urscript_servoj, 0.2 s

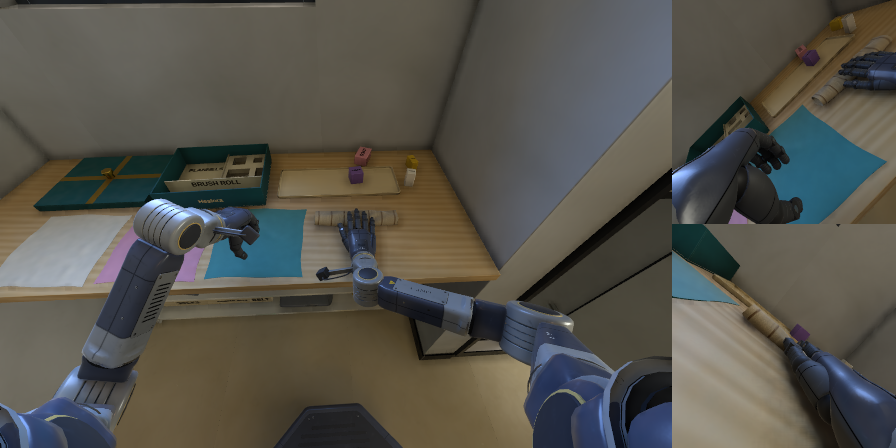R joints 36 45 -104 85 -26 -61 92, 581 -83 792, 51 -3 -86, 86 -3 51, 30, tips 55 104 74, 27 144 96, 4 154 101, -18 144 97, -40 123 85. L joints 50 41 -60 114 32 -89 17, 491 186 937, 6 -1 -100, -98 21 -6, 45, tips 15 -17 124, 21 -77 125, 4 -77 125, -13 -78 122, -28 -80 109. Torso joints 556. Base. Camera 111 -4 1416, 67 -4 -74, -5 -100 0
servoj([0.6274, 0.7878, -1.8113, 1.4896, -0.4603, -1.0584, 1.6070]) # right
rq_move(175) # right
set_thumb([0.055, 0.104, 0.074]) # right
set_index([0.027, 0.144, 0.096]) # right
set_middle([0.004, 0.154, 0.101]) # right
set_ring([-0.018, 0.144, 0.097]) # right
set_little([-0.040, 0.123, 0.085]) # right
servoj([0.8798, 0.7179, -1.0477, 1.9933, 0.5520, -1.5548, 0.3032]) # left
rq_move(136) # left
set_thumb([0.015, -0.017, 0.124]) # left
set_index([0.021, -0.077, 0.125]) # left
set_middle([0.004, -0.077, 0.125]) # left
set_ring([-0.013, -0.078, 0.122]) # left
set_little([-0.028, -0.080, 0.109]) # left
set_torso([0.556])
set_base([0.000, 0.000, 0.0000])

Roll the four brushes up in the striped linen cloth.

servoj([0.5996, 0.8012, -1.7796, 1.4516, -0.4241, -1.0310, 1.5954]) # right
rq_move(181) # right
set_index([0.026, 0.142, 0.099]) # right
set_middle([0.004, 0.151, 0.104]) # right
set_ring([-0.018, 0.142, 0.100]) # right
servoj([0.8785, 0.7193, -1.0470, 1.9914, 0.5529, -1.5545, 0.3034]) # left
rq_move(135) # left
set_index([0.021, -0.076, 0.125]) # left
set_ring([-0.013, -0.077, 0.122]) # left
set_little([-0.027, -0.080, 0.109]) # left
